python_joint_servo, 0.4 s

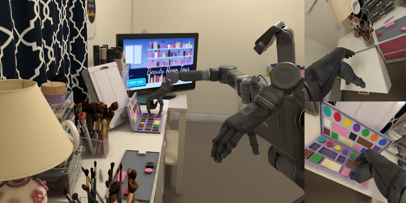R joints 90 102 -83 90 101 -51 10, 423 -598 41, 0 26 -97, 94 -33 -9, 21, tips 15 22 124, 15 72 126, 6 43 74, -10 40 66, -21 39 60. L joints 114 74 -65 124 84 -94 48, 443 306 228, 0 0 -100, -100 0 0, 96, tips 15 12 123, 21 -106 124, 4 -106 125, -13 -107 122, -28 -104 102. Torso joints 145. Camera 837 956 568, -24 -93 -28, -97 24 3
right.servo_j([1.577, 1.777, -1.446, 1.579, 1.763, -0.895, 0.174])
right.gripper.move(0.021)
right.move_thumb(0.015, 0.022, 0.124)
right.move_index(0.015, 0.072, 0.126)
right.move_middle(0.006, 0.043, 0.074)
right.move_ring(-0.010, 0.040, 0.066)
right.move_little(-0.021, 0.039, 0.060)
left.servo_j([1.996, 1.296, -1.140, 2.165, 1.474, -1.636, 0.840])
left.gripper.move(0.096)
left.move_thumb(0.015, 0.012, 0.123)
left.move_index(0.021, -0.106, 0.124)
left.move_middle(0.004, -0.106, 0.125)
left.move_ring(-0.013, -0.107, 0.122)
left.move_little(-0.028, -0.104, 0.102)
torso.move(0.145)

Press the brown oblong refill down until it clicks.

right.servo_j([1.544, 1.776, -1.478, 1.592, 1.738, -0.851, 0.178])
right.gripper.move(0.022)
right.move_thumb(0.015, 0.021, 0.124)
right.move_middle(0.006, 0.044, 0.074)
left.servo_j([1.997, 1.293, -1.140, 2.164, 1.474, -1.638, 0.842])
